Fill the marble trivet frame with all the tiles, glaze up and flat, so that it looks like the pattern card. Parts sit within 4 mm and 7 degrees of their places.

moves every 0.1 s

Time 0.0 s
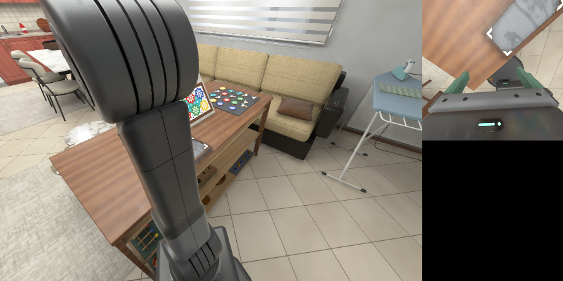C540 R440600371500600500598500521110e484505298

hold
B500499501
B501495503
B502490506
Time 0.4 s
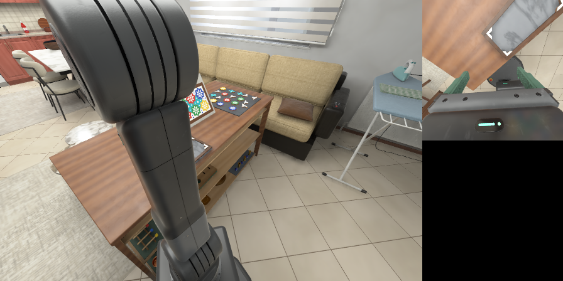C540 R440600371500600500598500521110e484505298

B503486509
B504481513
R501500500 B505476516
B505472519
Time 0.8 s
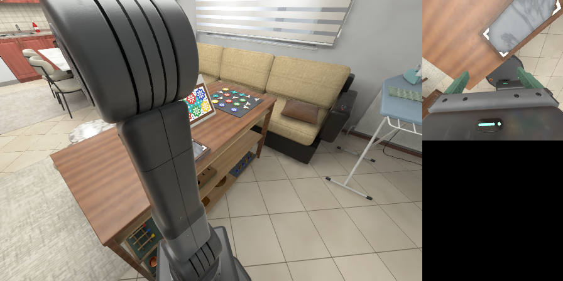C540 R440600371500600500598500521110e483505297

B506468521
B508464524
B509459527
B510455530
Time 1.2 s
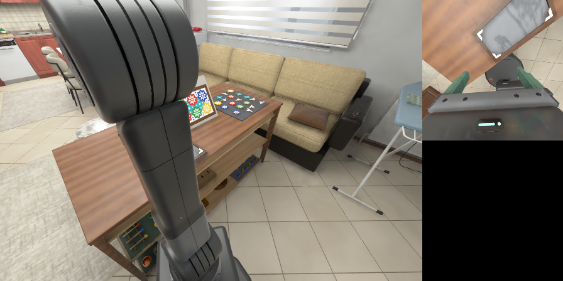C540 R440600371500600500598500521110e482505297

B510452532
B511449534
B512446536
B513443538
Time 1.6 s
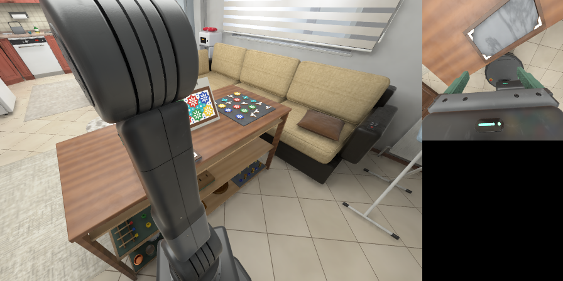C540 R440600371500600500598500521110e481505297

B514440540
B514437542
B515435544
B515433545
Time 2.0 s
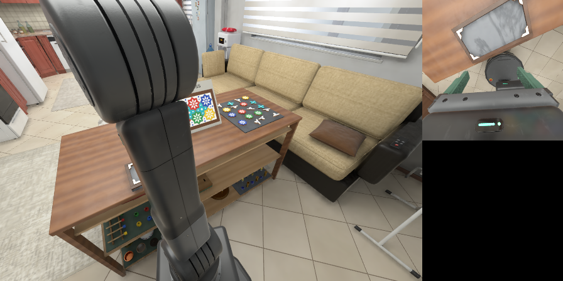C540 R440600371500600500598500521110e481505297

B516432545
B516431546
B517430547
B517429548
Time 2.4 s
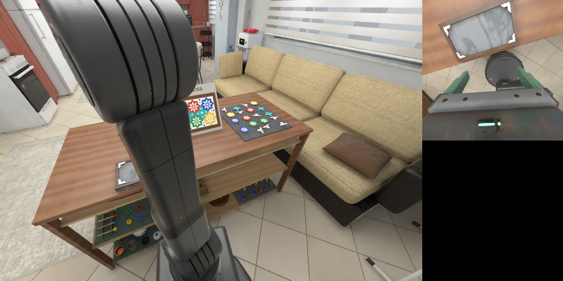C540 R440600371500600500598500521110e480505297

B517428548
B516428548
B516428548
B517429548
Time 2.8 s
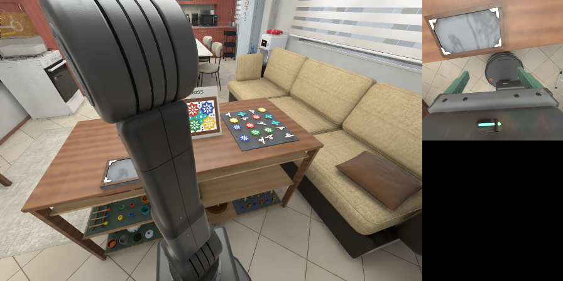C540 R440600371500600500598500521110e480505297

B517430547
B516431546
B515433545
B515434544
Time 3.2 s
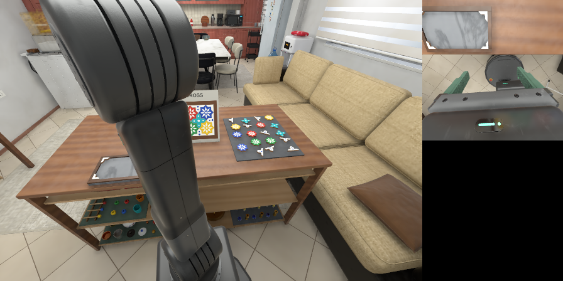C540 R440600371500600500598500521110e481505297

B515436543
B514439541
B513441539
B512444538
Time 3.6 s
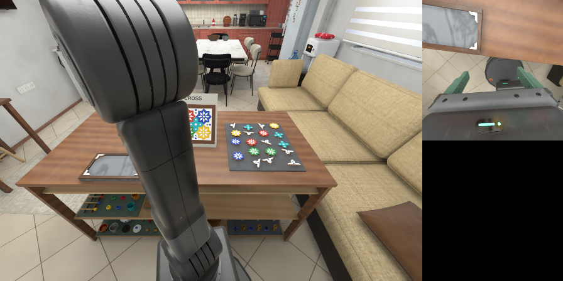C540 R440600371500600500598500521110e481505297

B512447536
B511450533
B510454531
B509458528
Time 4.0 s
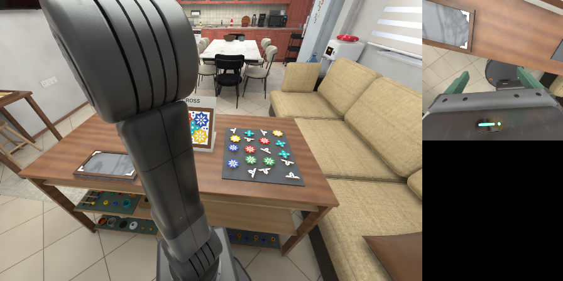C540 R440600371500600500598500521110e482505297

B508461526
B507465523
B506470520
B506474517
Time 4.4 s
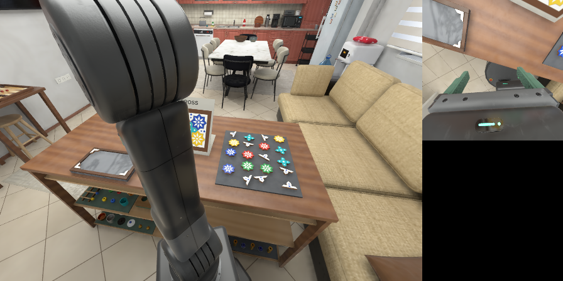C540 R440600371500600500598500521110e482505297

B505478514
B503483511
B502488509
B501493505
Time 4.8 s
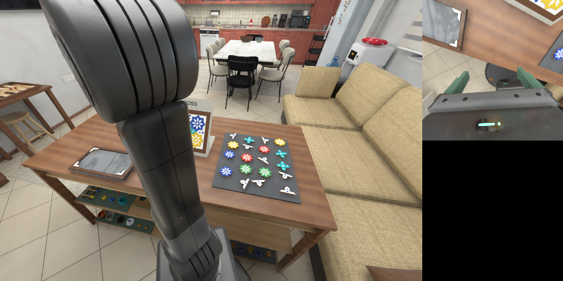C540 R440600371500600500598500521110e483505298

hold
hold
hold
hold
hold
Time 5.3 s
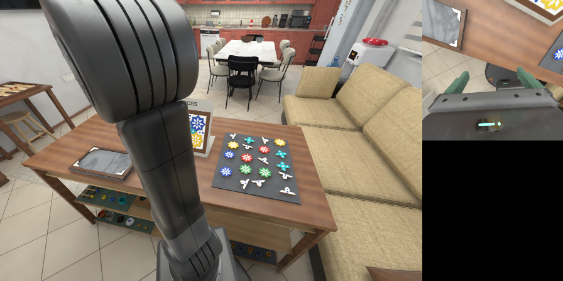C540 R440600371500600500598500521110e484505298

R509498501500503500500
R520496503500505500500
R531494506500507500500
R539493507500509500500
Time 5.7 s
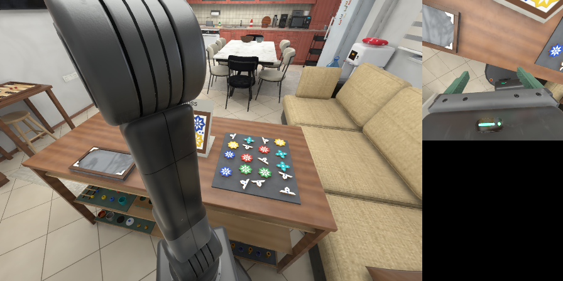C540 R448599372500600500599500514110e486505296

R547492508500509500500
R552491509500509500500
R554490510500510499500
R554490511500510499500
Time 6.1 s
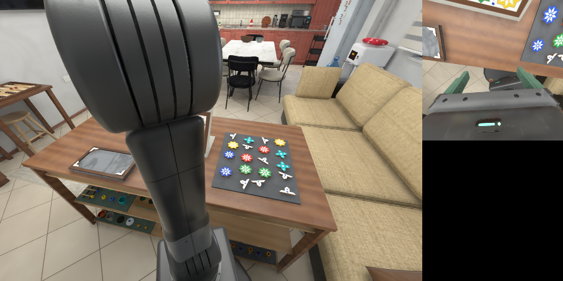C540 R470595376499600500600501500110e490505292

R554491511500509499500
R554491510500509499500
R554490510500510499500
R555490511500510499500
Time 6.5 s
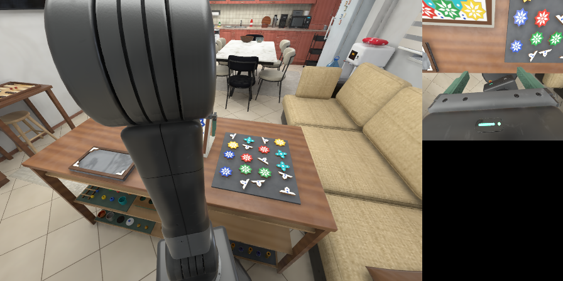C540 R493591381499600500599501485110e490505293

R555491510500509499500
R554491510500509499500
R554490510500509499500
R554490511500509499500
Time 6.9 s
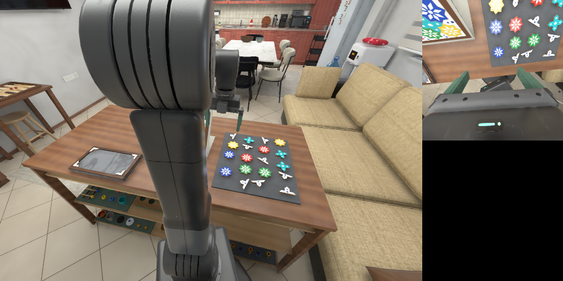C540 R517587385499600500596501471110e492505299

R554491511500510499500
R554491511500510499500
R554490510500509499500
R553490510500509499500
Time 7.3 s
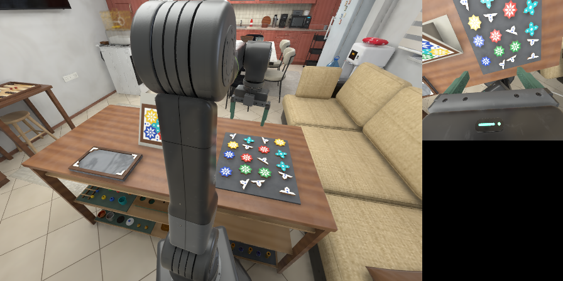C540 R541583390499600500591501458110e497507310

R546492509500510499500
R538494507500509499500
R527495504500507499500
R517496503500505499500
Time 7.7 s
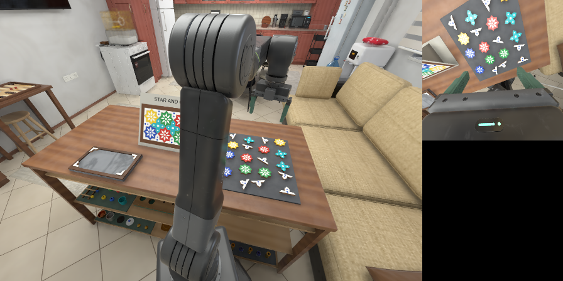C540 R558580393499600500584500446110e504510319

R507497501
R501499500
hold
hold
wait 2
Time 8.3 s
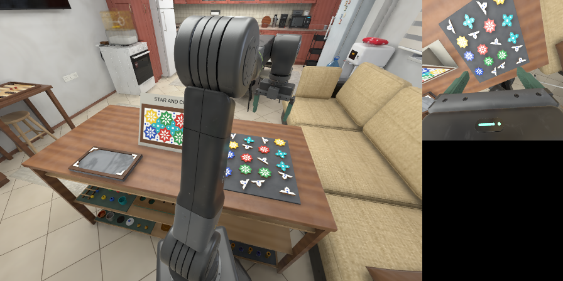C540 R560579393500600499583500444110e505510320

R498499498
hold
hold
hold
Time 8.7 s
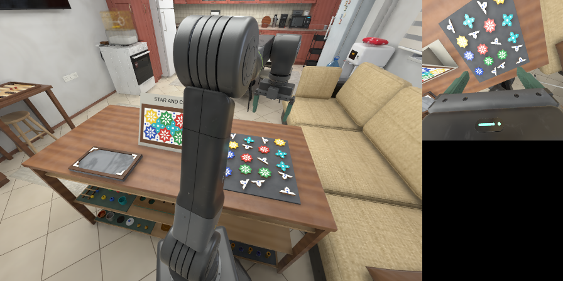C540 R560579393500600500583500444110e505510320

R499507503501500500460
R498516507501499500460
R496526511500497500460
R495534514500497500500
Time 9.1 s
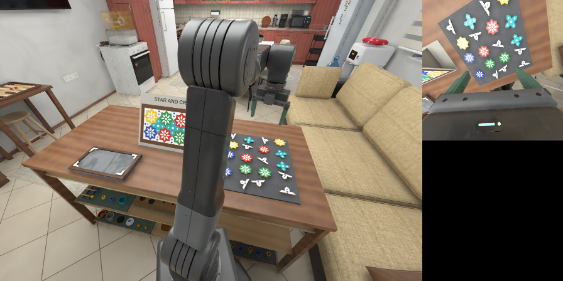C540 R559588397500600500585500447096e506511323

R494541517500497500460
R494545519500497500460
R494547520501497500468
R494548520501497500500
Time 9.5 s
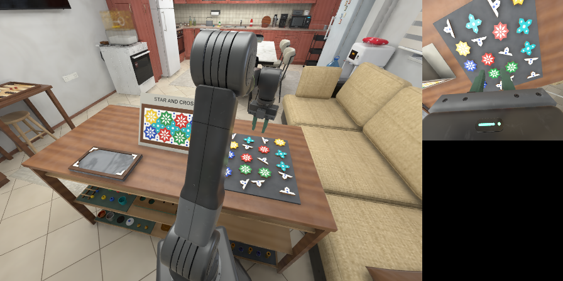C540 R557609406499600500587501451035e509516333

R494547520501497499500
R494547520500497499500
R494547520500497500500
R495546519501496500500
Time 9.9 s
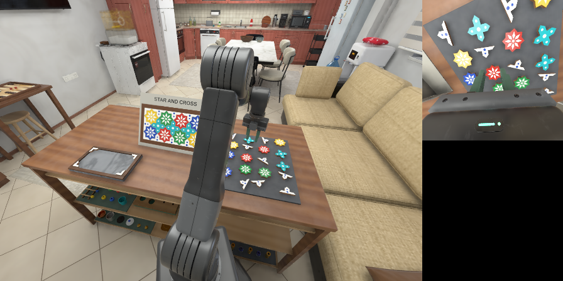C540 R555631415500600499589500455035e512524346

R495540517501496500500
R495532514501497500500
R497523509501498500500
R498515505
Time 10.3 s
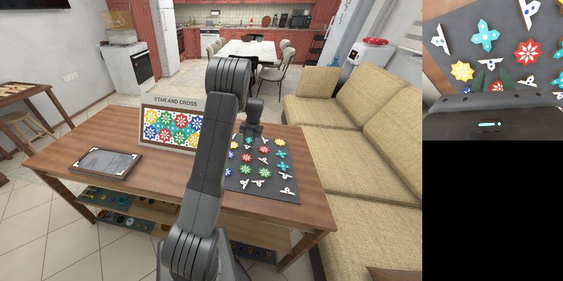C540 R553644421500600500591500459035e514531356

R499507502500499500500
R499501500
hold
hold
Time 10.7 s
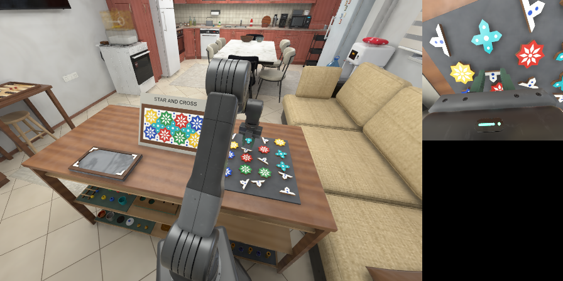C540 R553645421500600500591500459035e514532357

hold
R498499496
R496499492
R494499489501501499500
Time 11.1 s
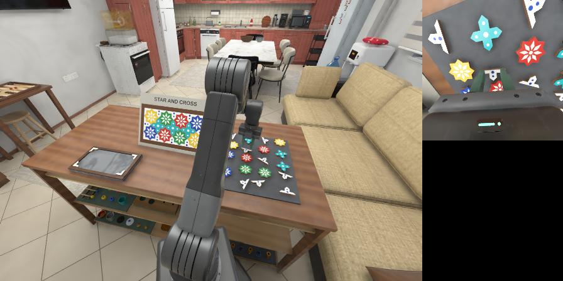C540 R552645419500600500591500459035e513531356

R494499487
R495499489
R496499492
hold
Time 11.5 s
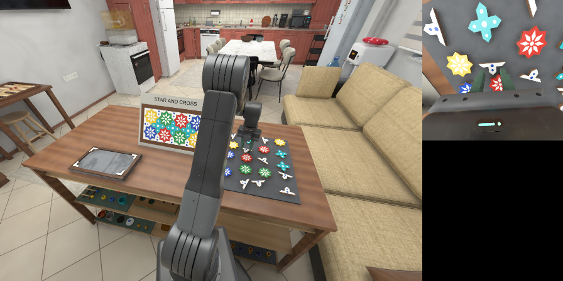C540 R550645416500600501591500459035e512529354

hold
R499499499
hold
R499500498
R499504498500501500500
R499508497
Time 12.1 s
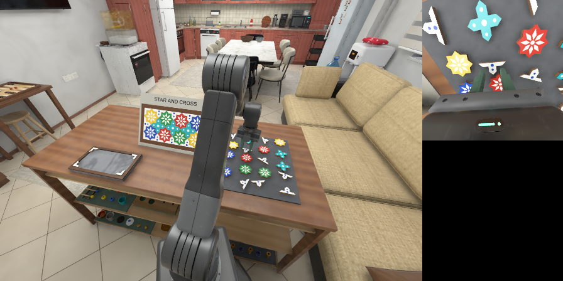C540 R550646415500600501591500458035e512529354

R499510497499500501500
R499510498
R499507499500500500500
R499504499
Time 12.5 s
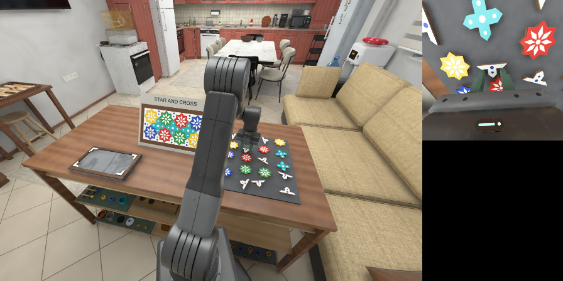C540 R550650415499600500591500458035e513531356

hold
hold
R500499499500500500475
hold
hold
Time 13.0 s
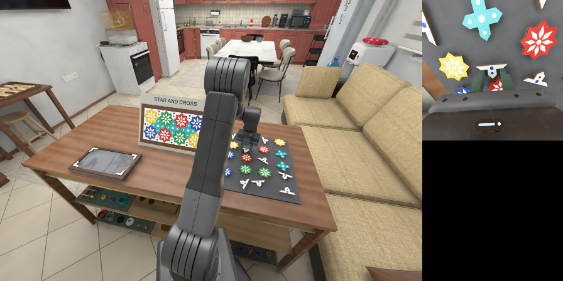C540 R550651415500600500591500458035e513531356

hold
hold
hold
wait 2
R499490499
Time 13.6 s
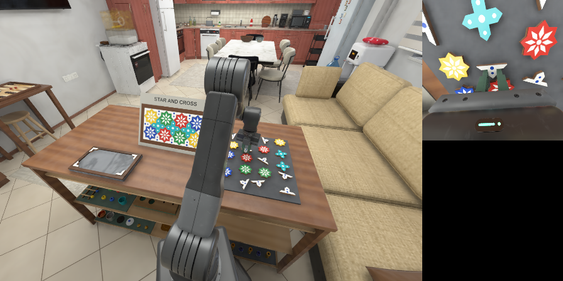C540 R550651415499600500591500458018e513531356

R498480499
R492469496
R485464492500499500500
R476463488
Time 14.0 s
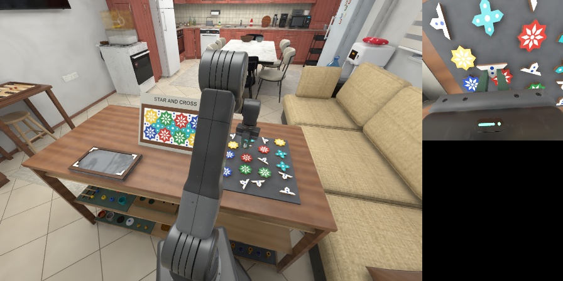C540 R547639413500600500591500459018e509525349

R468467485500499500500
R460473483500498500500
R455478483500498500500
R452480484
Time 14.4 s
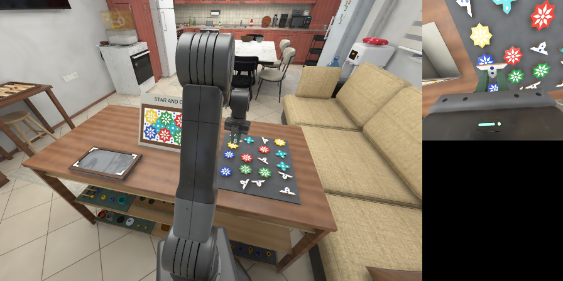C540 R530627407500600500592500461018e500516336

R450482485500498501500
R449484487
R449486489499499500500
R448489492499498500500
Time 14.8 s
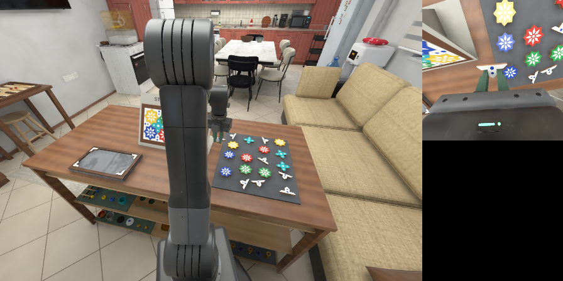C540 R508620401501600500593499463018e491511325

R447491494500498501500
R447493496
R446495497500499501500
R446498499500498501500
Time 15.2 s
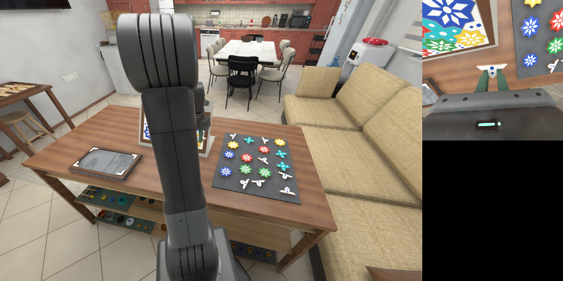C540 R485617399500600500594500465018e484510321

R446500501
R446501503500498500500
R446503504
R446504504500498501500
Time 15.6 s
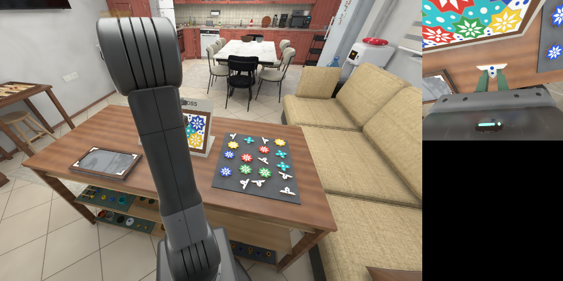C540 R461617400501600500594499467018e477511323

R447505505
R447507506500499501500
R447508507500498501500
R448509508
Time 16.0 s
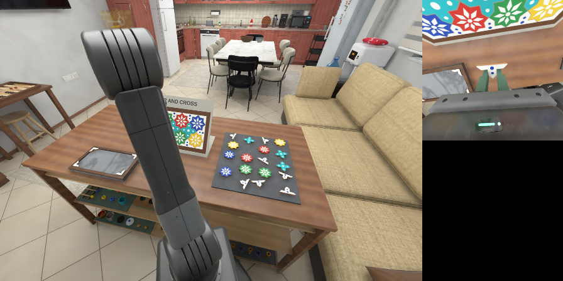C540 R437620403500600500595499470018e466515328

R448509507501499501500
R448510507501499501500
R449510507500498500500
R449511508500498500500
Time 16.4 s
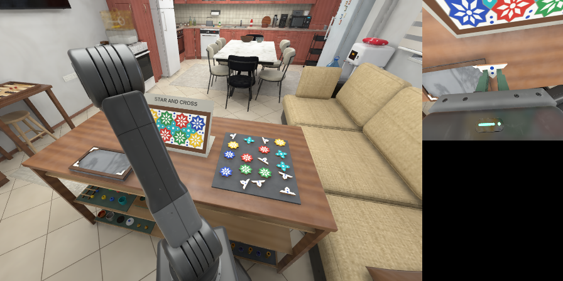C540 R414625406501600500596499472018e453522335

R449511507
R449510506500499501500
R449510506500498501500
R449512506501498501500
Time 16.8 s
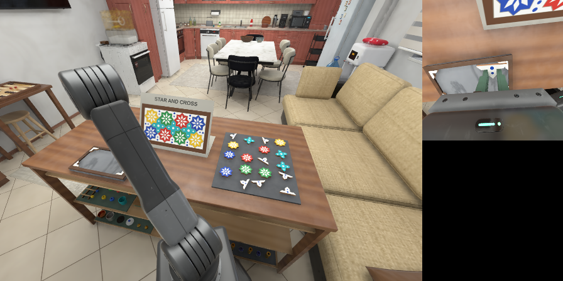C540 R391630410501600500597499474018e439533340

R449513505501498501500
R449514504
R450515503500499501500
R456514501500498501500
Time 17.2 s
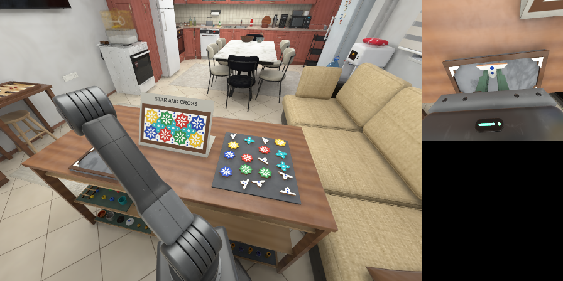C540 R368636412500600500597500476018e425548344

R464512500
R474509500
R483506499500499500500
R493502499
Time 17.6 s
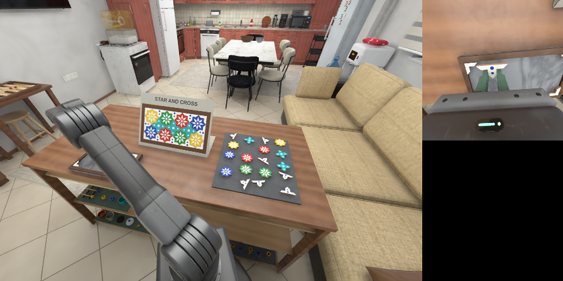C540 R356641412500600500598500478018e417559346

hold
R501498500
hold
R501500499
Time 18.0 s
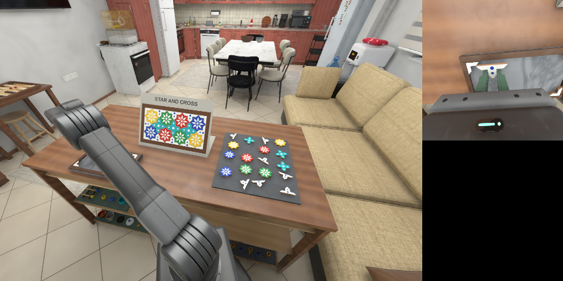C540 R355641412500600500598500478018e416560346

R501503499
R501507499500500501500
R502509499
R502508499
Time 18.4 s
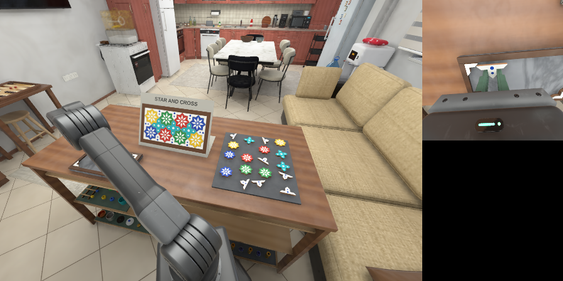C540 R355644412499600500598500478018e416560346

R501507499
R501506499
R501505499
R501505499
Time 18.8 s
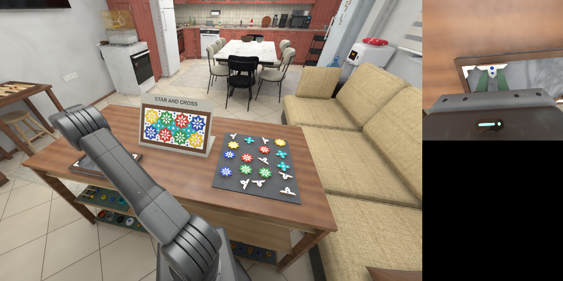C540 R355648412500600500598500478018e416561346

R501504499
R501502500
hold
hold
hold
